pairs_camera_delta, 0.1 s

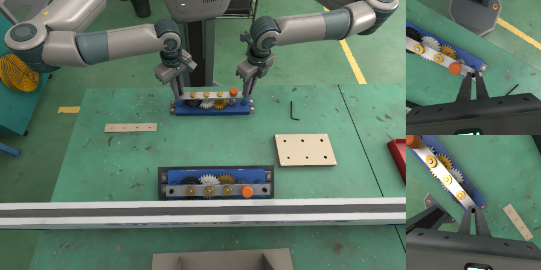R -97 -168 788, 1 44 90, -73 62 -29, 12. L 179 -173 787, 1 44 90, 81 -54 25, 12. Base. Camera 736, -1 -44 -90

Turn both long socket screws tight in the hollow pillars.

R: position x=+0 y=-1 z=+0 rotation rx=+0.5 ry=+15.7 rz=+31.9 grip=-12 | L: position x=+0 y=-1 z=+0 rotation rx=+0.5 ry=+15.7 rz=+31.9 grip=-12 | base forward=+0 left=+0 turn_left=+0.0
